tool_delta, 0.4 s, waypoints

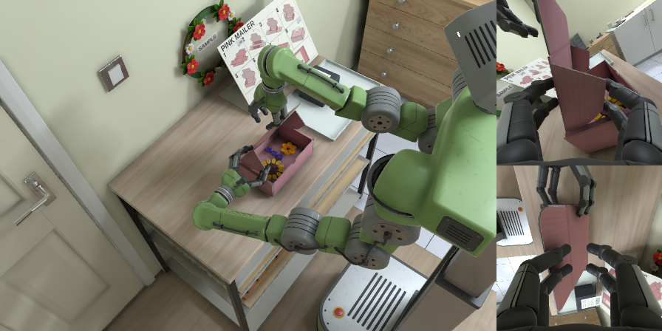R -21 1008 868, -13 99 11, -76 -17 62, 22, tips 18 -19 147, 18 19 147, -18 19 147, -18 -19 147. L -64 1133 807, 58 8 81, 62 60 -51, 66, tips 19 41 146, 18 -41 147, -18 -41 147, -18 40 147. Base. Camera 1265, -6 82 57, 100 8 0

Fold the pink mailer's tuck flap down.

R501484507499499499522t500490500i500511500m500511500r500488500 L495505500500501502499t500500500i500502500m500499500r500509500 B500500500
